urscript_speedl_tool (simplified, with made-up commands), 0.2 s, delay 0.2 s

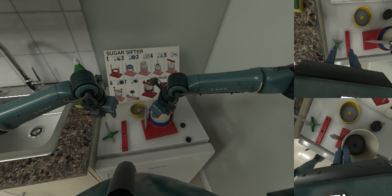R 35 427 353, -28 93 23, 64 0 77, 4. L -158 403 333, 5 95 30, 99 0 -15, 36. Base. Head -8 43. Camera 1425, 0 68 73, 100 0 0

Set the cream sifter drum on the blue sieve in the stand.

right: speedl(in_tool([-0.001, 0.000, 0.003, 0.03, 0.03, 0.01]), a=5)
right: rq_move(206)
left: speedl(in_tool([0.000, 0.000, 0.000, 0.00, 0.00, 0.00]), a=5)
left: rq_move(172)
set_base([0.000, 0.000, 0.00])
set_head([0.00, 0.00])
